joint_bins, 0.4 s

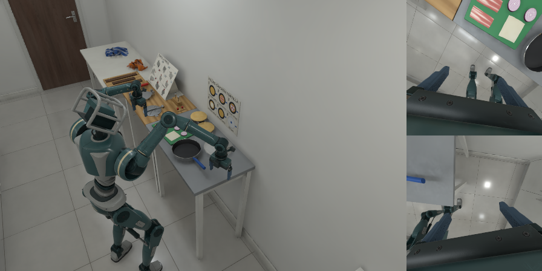R joints 133 8 116 85 41 70 107, 373 -561 235, 0 0 -100, 0 -100 0, 110. L joints 102 44 -82 95 -79 105 -127, 469 212 258, 0 0 -100, 0 -100 0, 110. Torso joints 455. Base. Camera -569 -1188 1439, 60 48 -64, 63 -78 1

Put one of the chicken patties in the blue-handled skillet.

129 127 128 129 128 128 128 255 128 129 128 129 128 128 128 255 128 160 87 94
